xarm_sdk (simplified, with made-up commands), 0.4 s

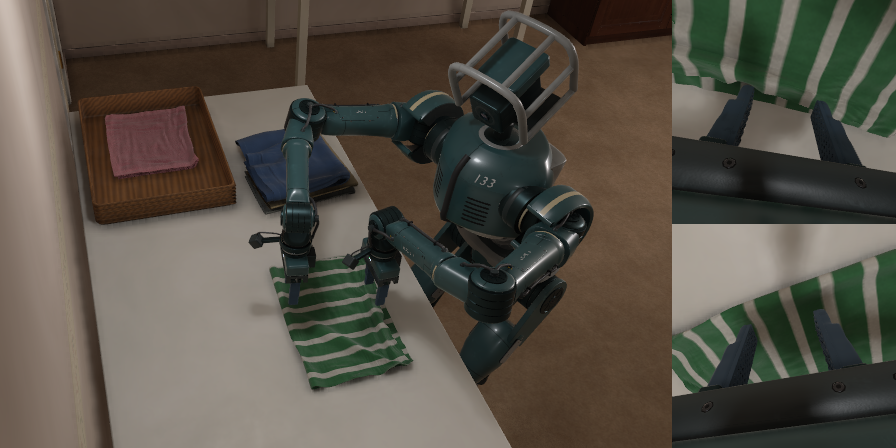R 522 -70 865, 4 1 -100, -41 -91 -2, 56. L 352 18 852, 0 -2 -100, -24 -97 2, 56. Base. Camera 1158 898 2097, -46 -59 -66, -83 56 7
right.set_servo_cartesian([521.7, -69.6, 864.7, -178.8, -1.8, -24.2])
right.set_gripper_position(432)
left.set_servo_cartesian([351.6, 17.6, 851.7, 178.8, -0.4, -14.0])
left.set_gripper_position(434)
base.move(0.0, 0.0, 0.0)

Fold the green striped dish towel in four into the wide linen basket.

right.set_servo_cartesian([529.0, -42.8, 852.0, -179.9, -0.8, -15.9])
left.set_servo_cartesian([342.2, 9.6, 848.6, 179.5, -0.1, -15.6])
base.move(-0.1, 0.2, 0.0)
